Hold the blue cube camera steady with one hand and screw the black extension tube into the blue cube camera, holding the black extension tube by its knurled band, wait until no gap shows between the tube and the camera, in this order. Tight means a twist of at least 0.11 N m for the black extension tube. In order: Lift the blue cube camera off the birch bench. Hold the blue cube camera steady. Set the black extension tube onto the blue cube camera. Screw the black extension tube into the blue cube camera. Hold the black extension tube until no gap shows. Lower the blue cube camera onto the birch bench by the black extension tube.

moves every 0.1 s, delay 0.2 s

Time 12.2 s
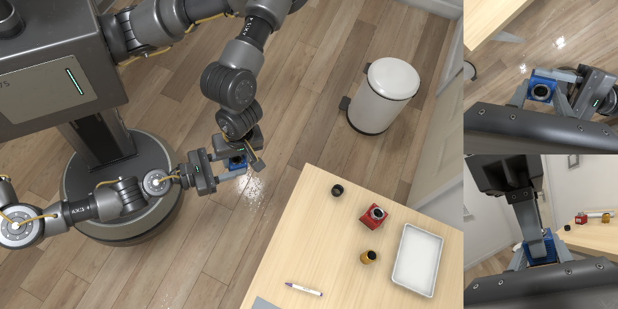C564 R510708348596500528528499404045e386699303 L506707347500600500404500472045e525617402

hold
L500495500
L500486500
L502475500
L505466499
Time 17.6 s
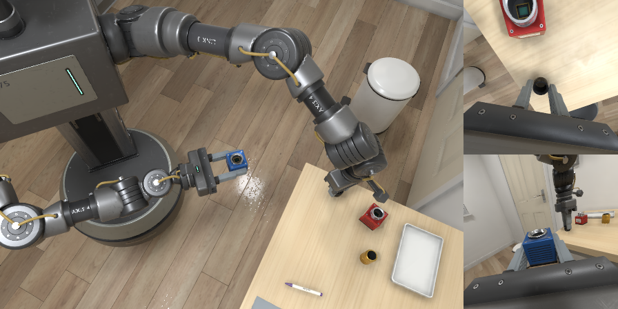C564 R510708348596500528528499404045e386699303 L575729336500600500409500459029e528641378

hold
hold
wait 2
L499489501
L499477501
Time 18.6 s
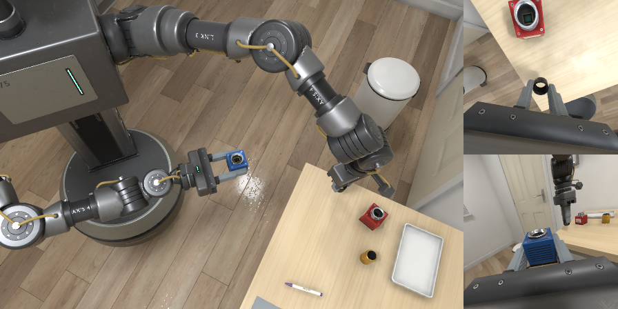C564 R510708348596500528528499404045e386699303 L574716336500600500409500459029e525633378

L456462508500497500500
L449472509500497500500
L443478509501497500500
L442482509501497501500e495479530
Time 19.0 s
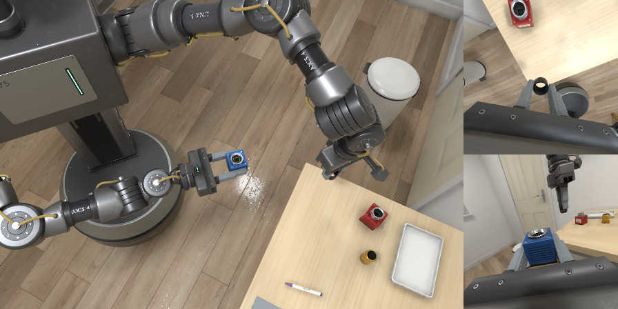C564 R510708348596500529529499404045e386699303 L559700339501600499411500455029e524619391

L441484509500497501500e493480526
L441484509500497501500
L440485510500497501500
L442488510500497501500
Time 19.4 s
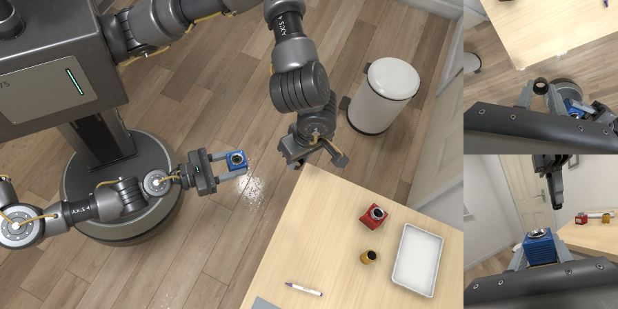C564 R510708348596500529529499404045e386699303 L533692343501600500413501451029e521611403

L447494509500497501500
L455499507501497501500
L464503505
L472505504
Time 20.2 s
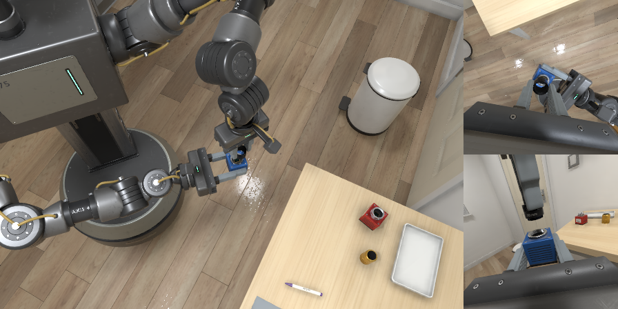C564 R510708348596500528528499404045e386699303 L506693347501600500415501447029e519607406

hold
hold
hold
hold
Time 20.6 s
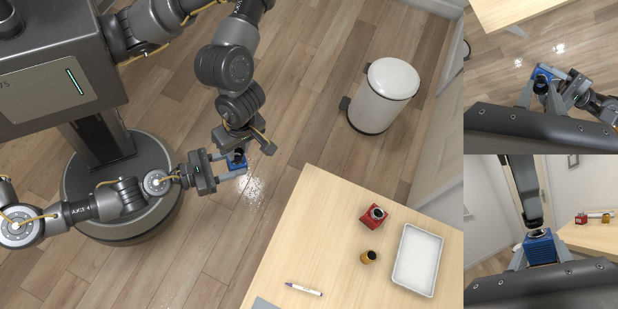C564 R510708348596500528528499404045e386699303 L506694347500600500415500447029e519608406

L499500500
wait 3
L500502500500498500500
L500505500500495500500
L500506500500493500500
L500505500499494500500
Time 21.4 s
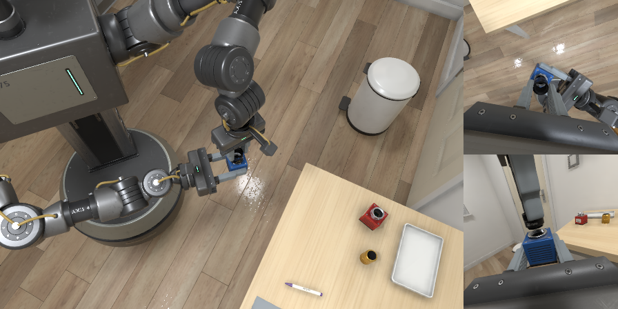C564 R510708348596500528528499404045e386699303 L506695347500600500417500445029e520609405

L499503500499496500500
L499502500
L499502500
L500502500
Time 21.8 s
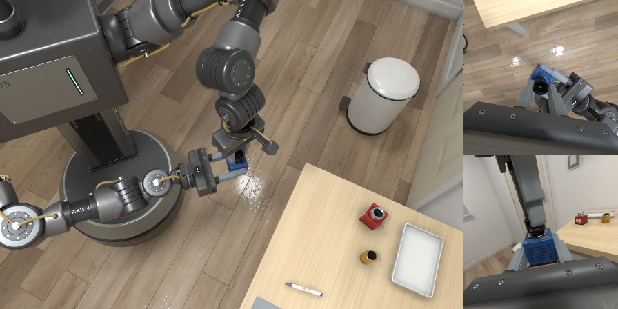C564 R510708348596500528528499404045e386699303 L506697347500600499420500440029e521610405

hold
hold
hold
L499500500500523500500e501501499
L499500500500547500500
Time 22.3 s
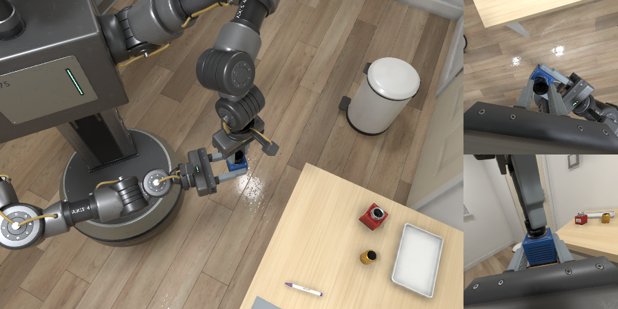C564 R510708348596500528528499404045e386699303 L506698347500600500420500440029e521610405

L499500500500559500500
L499500500500560500500
L499500500500559500500e499499500
L499500500500560500500
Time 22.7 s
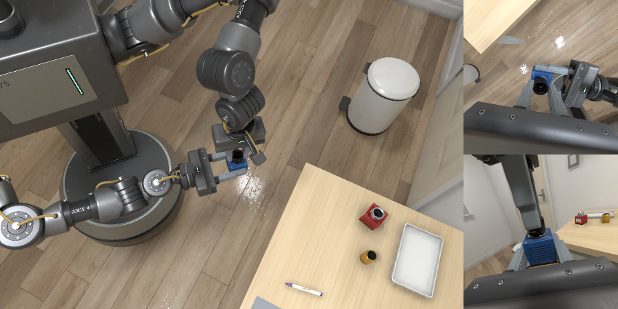C564 R510708348596500528528499404045e386699303 L506698347500600500400500497029e520609405

L500500500500560500500
L500500500500559500500
L499499500500559500500e499499500
L499499500500560500500
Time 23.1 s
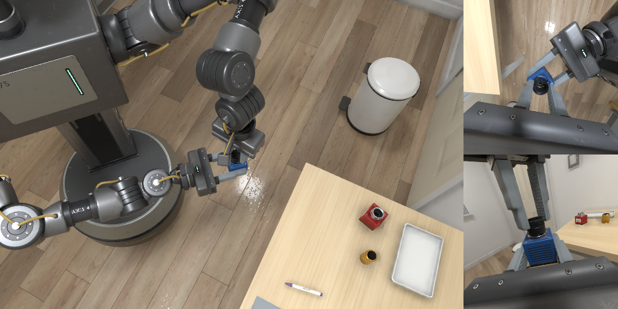C564 R510708348596500528528499404045e386699303 L506698347500600500438500578029e519608405

L500500500499560500500
L500500500499560500500
L500500501499560500500
R499499500501500500500 L499500501499559500500
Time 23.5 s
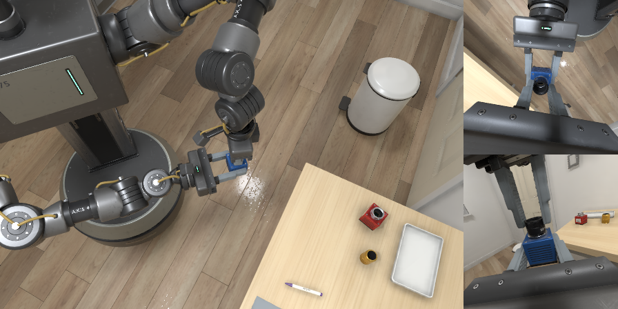C564 R510708348596500528528499404045e386699303 L506698347500600500506500600029e518607405

L500500500499560500500e499499501
L500499500499560500500
L500500500499560500500
L500500500499560500500e499499500
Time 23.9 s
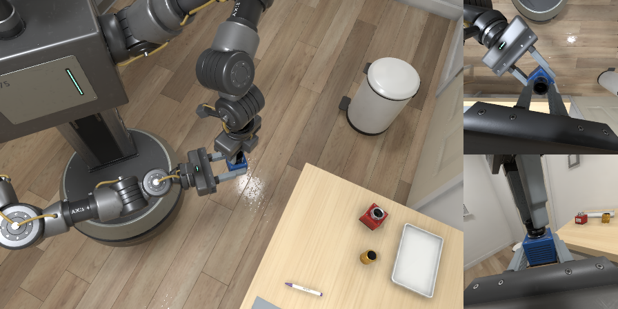C564 R510708348596501528528499404045e386698303 L506698347500600500578500562029e517606405

L500500500500559500500
L500500500500559500500
L500500500500559500500
L500500500500560500500e498499500
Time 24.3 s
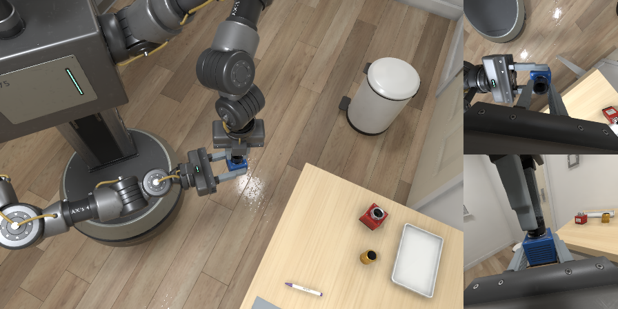C564 R510708348596500528528500404045e386698303 L506698347500600500599500485029e517604405

L499500500500561500500e501502500
L500500500500560500500e506507500
L500500500499560500500
L500500500499560500500e501502500
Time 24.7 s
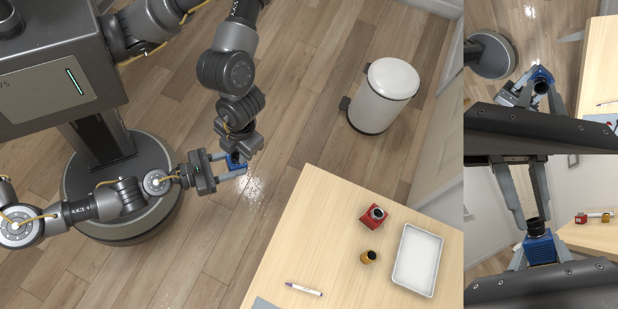C564 R510708348596500528528500404045e386699303 L506698347500600500555500416029e517605405

L499499500500560499500
L499499500500556499510
L499500500500538500508e500500500
hold
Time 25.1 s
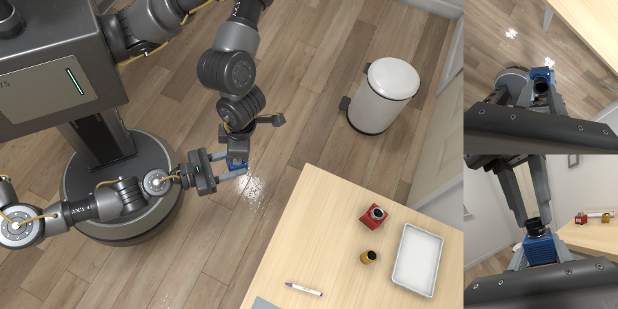C564 R510708348596500528528499404045e386699303 L506698347500600500476500403029e516604405

hold
hold
hold
L499499500500477500500
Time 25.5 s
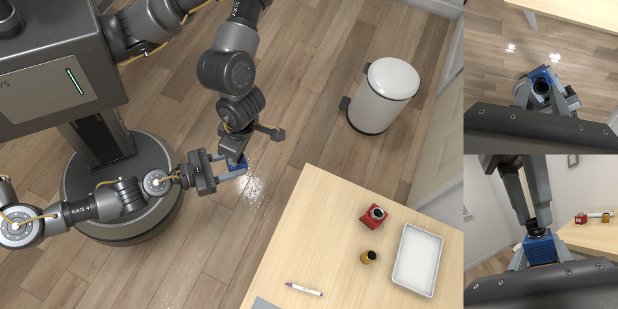C564 R510708348596500528528500404045e386699303 L506698347500600500454500411037e517605405

L500499500500454500500
L500500500500441500500
L500500500500441500500e503504500
L499500500500441500500
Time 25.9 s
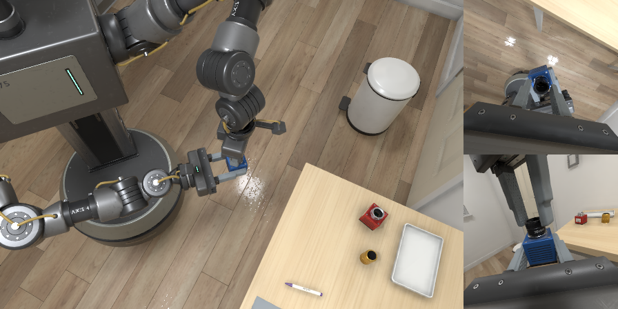C564 R510708348596500528528500404045e386699303 L506698347500600500492500400037e517605405

L500500501500440500500
L500499501500440500500
L499499500500440500500e504505500
L499499500500441500500
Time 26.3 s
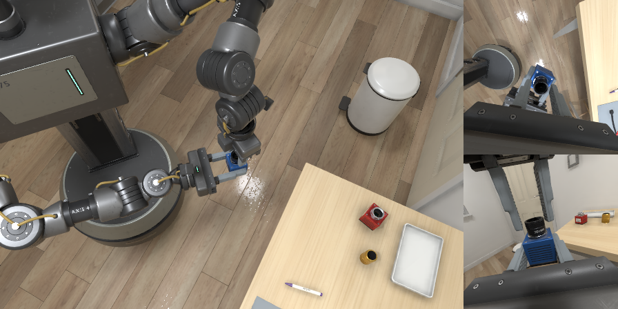C564 R510708348596500528528500404045e386699303 L506698347500600500568500427037e518606405

L499500500500440500500
L500500500500441500500
L499500500500440500500
L499500500500440500500e503504499
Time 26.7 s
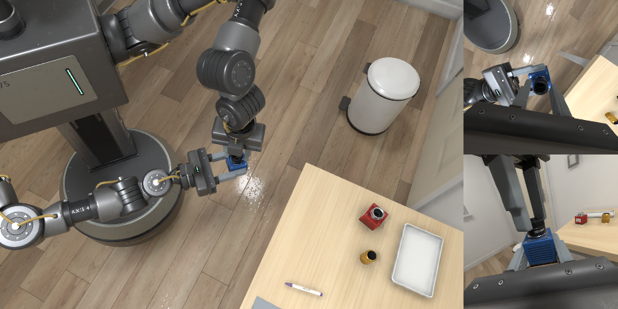C564 R510708348596500528528500404045e386699303 L506698347500600500600500501037e519608405

L499500500500441500500
L500500500500441500500
L500500500500440500500
L499499500500440500500e503504499
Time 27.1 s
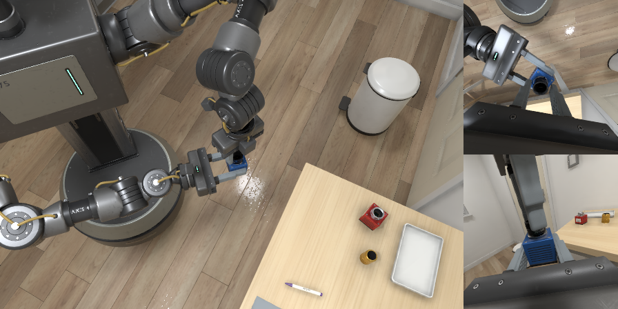C564 R510708348596500528528500404045e386699303 L506698347500600500567500575037e520609405

L499499500500440500500
L500500500500440500500
L500500500500441500500
L500500500500441500500e502504499
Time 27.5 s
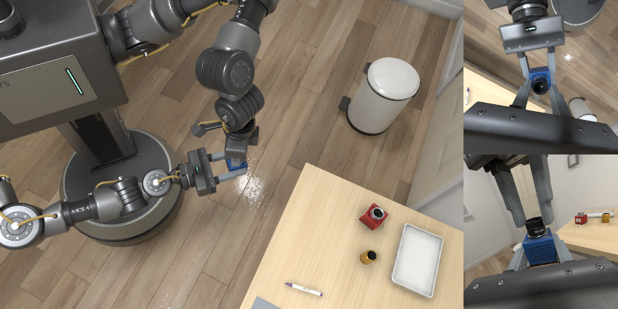C564 R510708348596500528528500404045e386699303 L506698347500600500479500598037e521610405

L499500500500440500500
L500500500500441501500
L500499500500440500500
L500499500500441500500e502504499
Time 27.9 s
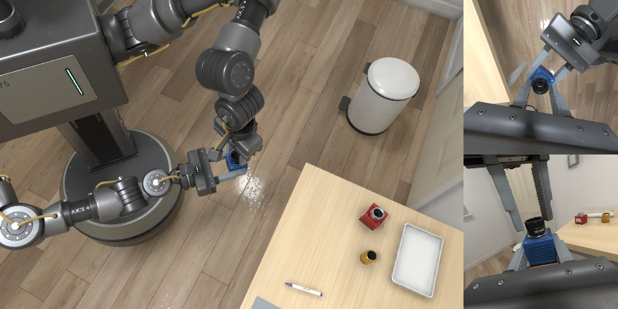C564 R510708348596500528528500404045e386699303 L506698347500600500414500550037e521611405

L499500500500440500500
L500500500500440500500
L500500500500444500500
L499500500500463500500
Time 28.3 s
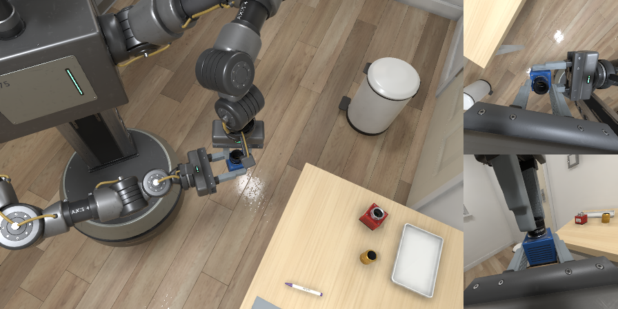C564 R510708348596500528528500404045e386699303 L506698347500600500402500481037e522612405

L499500500
hold
L500499500500500500463
hold
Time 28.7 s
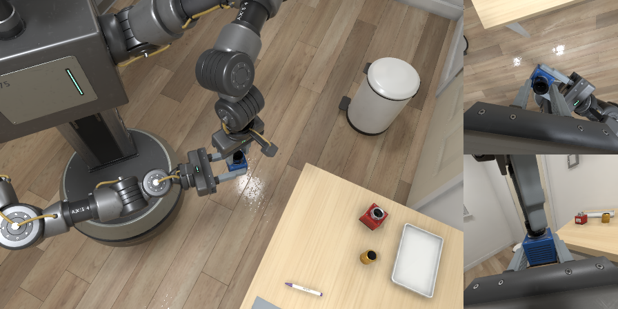C564 R510708348596500528528500404045e386699303 L506698347500600500419500441037e522612405

hold
hold
hold
hold
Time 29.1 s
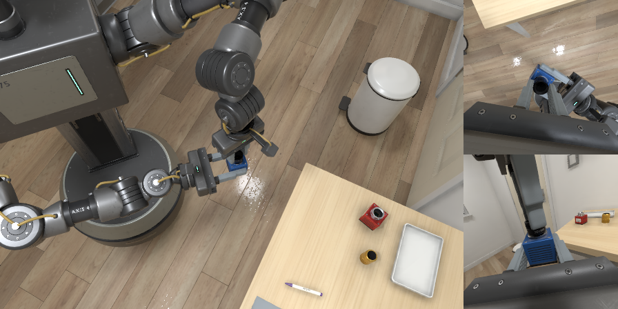C564 R510708348596500528528500404045e386699303 L506698347500600500419500441029e522612405

L500500500500523500500e502502501
L499500500500546500500
L499500500500559500500
L499500500500560500500
L499499500500560500500e500499501
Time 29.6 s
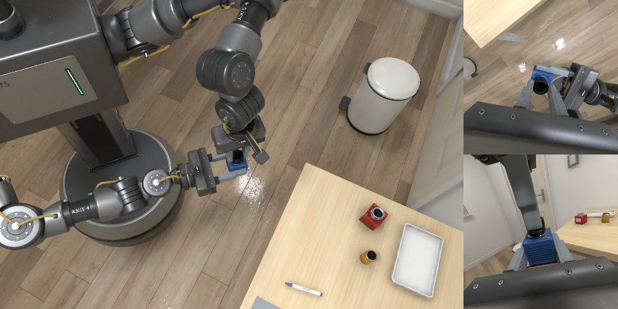C564 R510708348596500528528500404045e386699303 L506698347500600500401500488029e522612405

L500499501500560500500
L500500501500560500500
L500500501500560500500
L499499500500560500500
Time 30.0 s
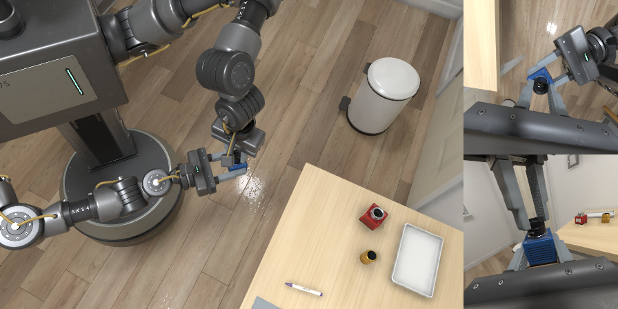C564 R510708348596500528528500404045e386699303 L506698347500600500424500565029e521611405

L499499500500560500500e499498500
L499500500500559500500
L500500501500560500500
L500500501500560500500
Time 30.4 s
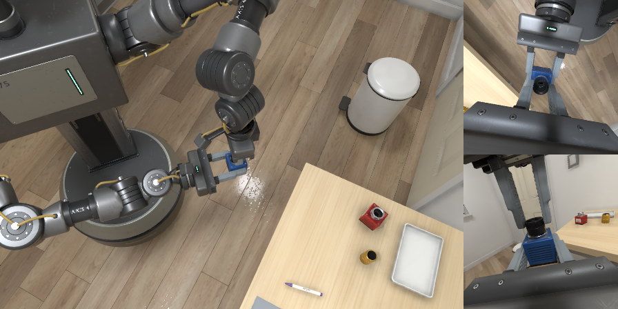C564 R510708348596500528528500404045e386699303 L506698347500600500497500600029e521610405

L500499501499560500500e499499502
L499499500499560500500
L500499500500560500500
R500500500 L500500500500560500500e499498501
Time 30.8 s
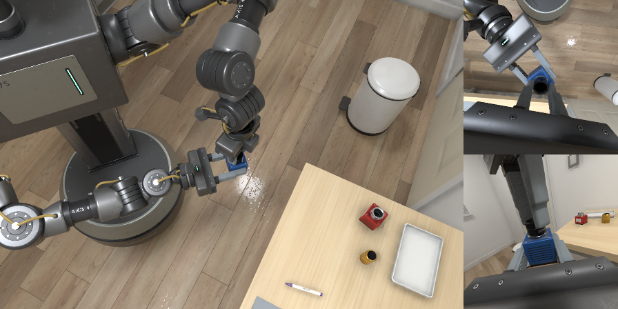C564 R510708348596500528528499404045e386698303 L506698347500600500579500561029e520609405

L500500500500560500500
L500500501500560500500
L500499501500561500500
L499499500500560500500e500499502
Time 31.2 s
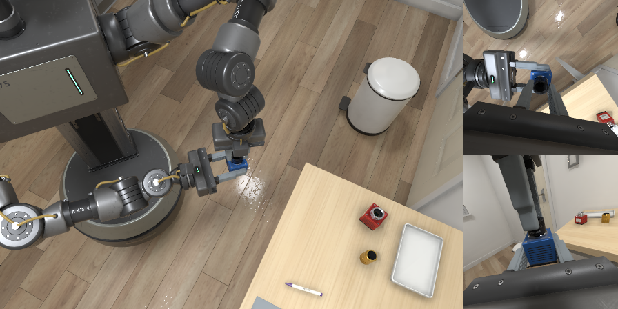C564 R510708348596500528528500404045e386699303 L506698347500600500600500493029e519607405

L499499500500560500500
L500499500500560500500
L500499500500560501500
L500499500500560500500
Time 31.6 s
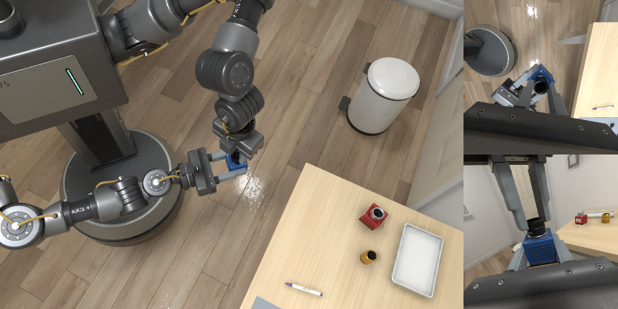C564 R510708348596500528528500404045e386699303 L506698347501600500562500421029e518606405

L500499500500560500500
L500499500500559500500e499499501
L500499500500556500510
L500499500500537500508
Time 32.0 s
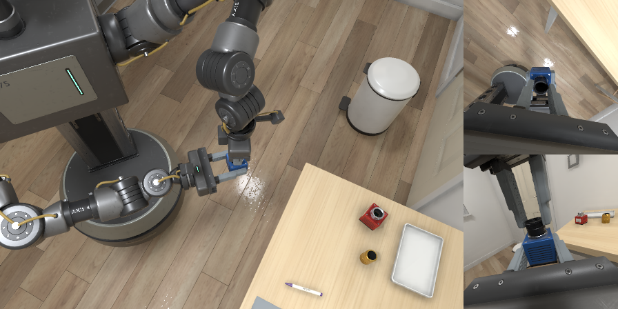C564 R510708348596500528528500404045e386699303 L506698347500600500473500404029e517605405

hold
L499499500500503500500
L499500500
hold
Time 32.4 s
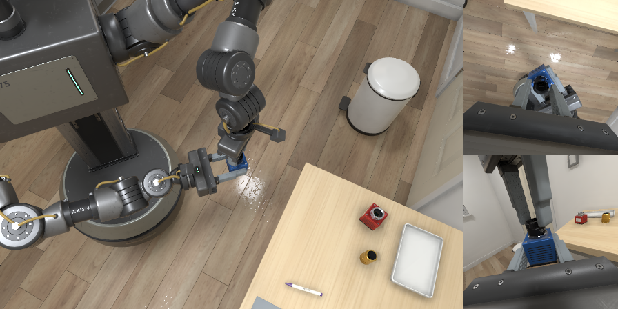C564 R510708348596500528528500404045e386699303 L506697347500600500452500412037e516605405

hold
L500501500500492500500
L500501500500482500500
L500501500500465500500
L500500500500451500500
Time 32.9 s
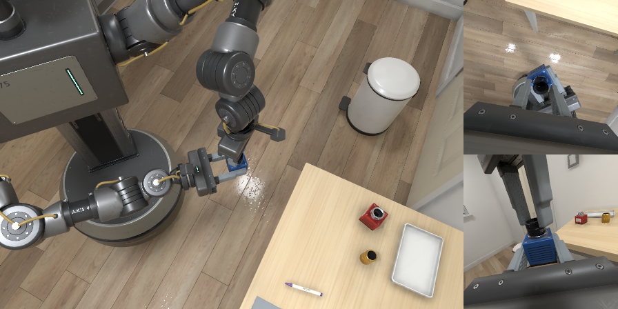C564 R510708348596500528528500404045e386699303 L506698347500600500462500407037e517605405

L499500501500443500500e504504501
L499499501500442500500
L499500500500442500500
L500500500500441500500
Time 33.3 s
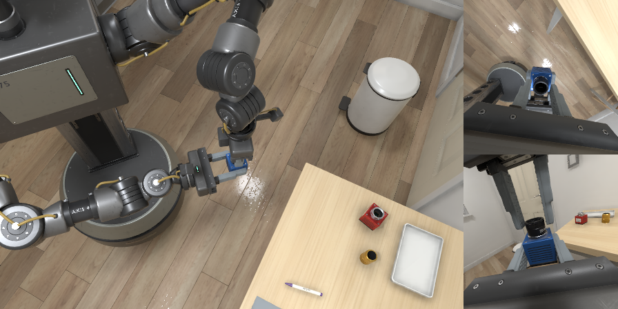C564 R510708348596500528528500404045e386699303 L506698347500600500543500409037e518606405

L500500500500441500500e504505501
L499499500500442500500
L499500500500442500500
L499500501500442499500
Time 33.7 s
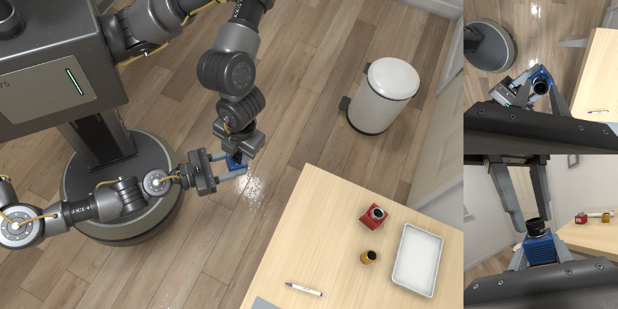C564 R510708348596500528528500404045e386699303 L506698347500600500592500460037e519607405

L499500500500441499500e503504500
L499499500500442500500
L500500500500442501500
L500499500500442500500
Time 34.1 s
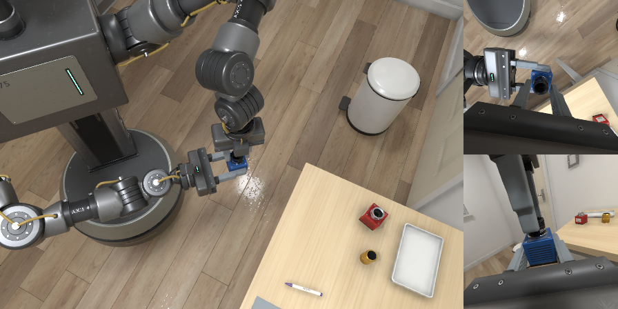C564 R510708348596500528528500404045e386699303 L506698347500600500592500539037e520609405

L499499500500442500500
L499499500500441500500e503503499
L500500500500441500500
L500501500500441500500
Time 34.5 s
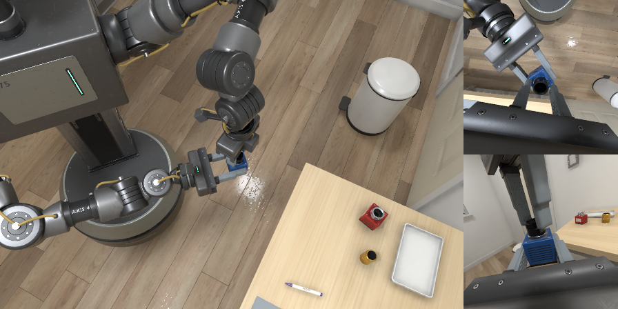C564 R510708348596500528528500404045e386699303 L506698347500600500536500593037e520609405

L499501500500441500500
L499499500500442500500e502504499
L500499500500442500500
L500500500500442500500
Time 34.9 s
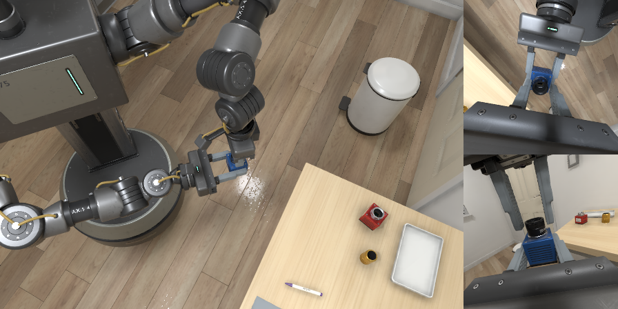C564 R510708348596500528528500404045e386699303 L506698347500600500447500585037e521610405

L500500499500441500500
L499499499500442500500e502504499
L500499500500441500500
L500500501500442500500
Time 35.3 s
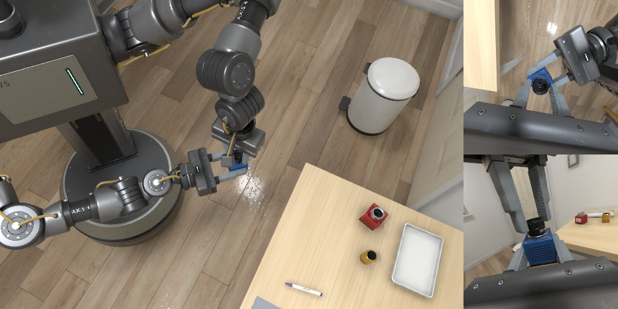C564 R510708348596500528528500404045e386699303 L506698347500600500404500529037e522611405

L500500501500441500500
L499500500500445500500
L499500500500464500500
L500500500
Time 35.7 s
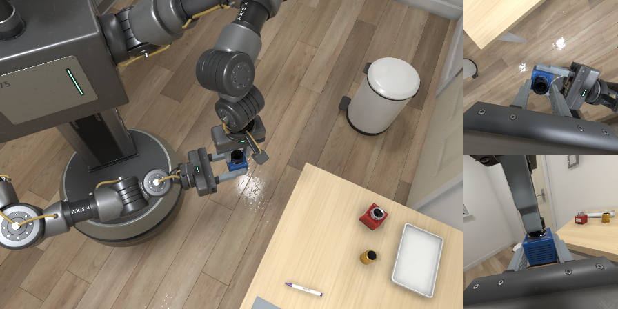C564 R510708348596500528528500404045e386699303 L506698347501600500412501452037e522612405

hold
L500499500500500501463
hold
hold
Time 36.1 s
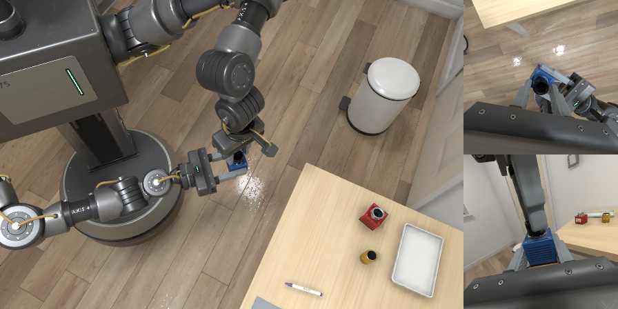C564 R510708348596500528528500404045e386699303 L506698347500600500419500441037e522612405

hold
hold
hold
L499500500500523499500e502502500
L499500500500546500500
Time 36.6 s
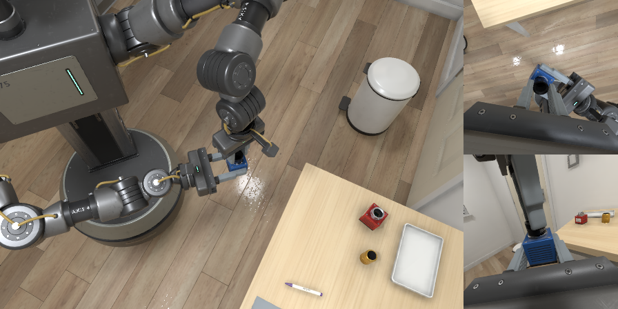C564 R510708348596500528528500404045e386699303 L506698347500600500419500441029e522612405

L499500500500558500500
L500500500500560500500
L499500500499560500500
L499500500499560500500e500499501
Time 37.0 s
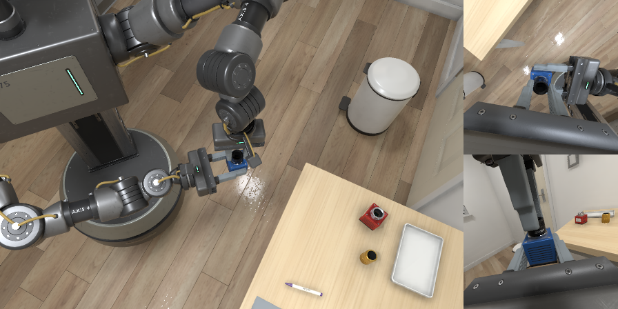C564 R510708348596500528528500404045e386699303 L506698347500600500400500509029e522612405

L499500500500560500500
L500500500500560500500
L500500500500560500500
L499500501499560500500e499499502
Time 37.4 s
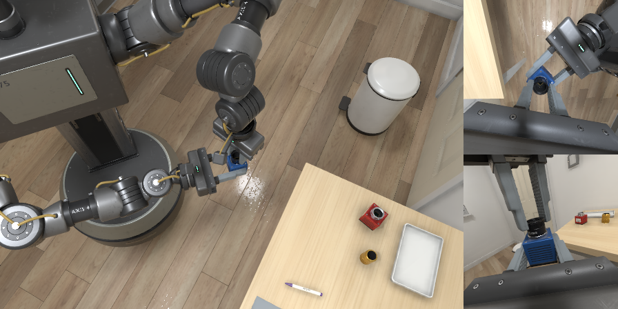C564 R510708348596500528528500404045e386699303 L506698347500600500439499579029e521610404

L499500501499560500500
L500500500499560500500
L500500500500560500500e499499501
L499500500499560500500
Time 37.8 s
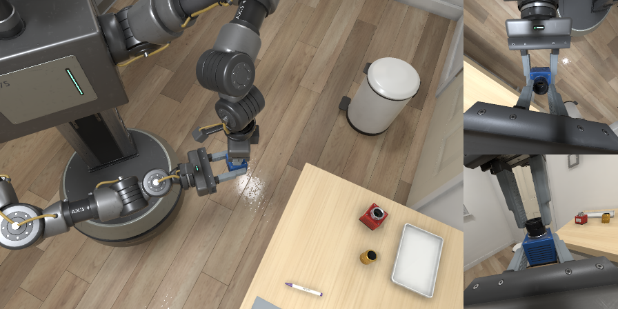C564 R510708348596500528528499404045e386699303 L506698347500600500518500598029e520609405

L499500500499560500500
L500499500499560500500
L500499500500560500500e500499501
L500500500500560500500
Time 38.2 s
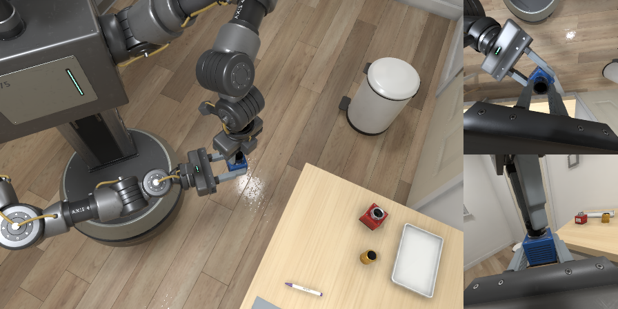C564 R510708348596500528528500404045e386699303 L506698347500600500590500544029e519608405

L500500500500560500500
L500500500500560500500
L499500500500560501500
L499500500500560501500e500499501
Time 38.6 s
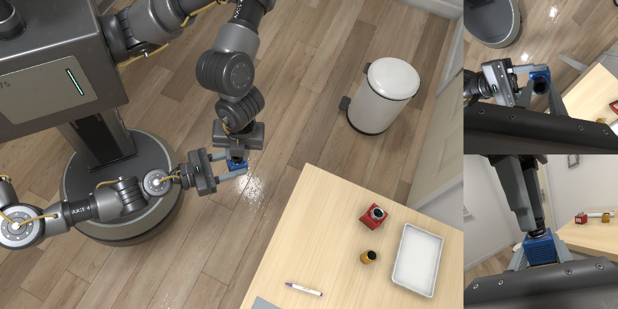C564 R510708348596500528528500404045e386699303 L506698347501600500596500472029e518607405

L500500500500560500500
L500500500500560500500
L500500500500559500500
L499499500500560500500e499499501
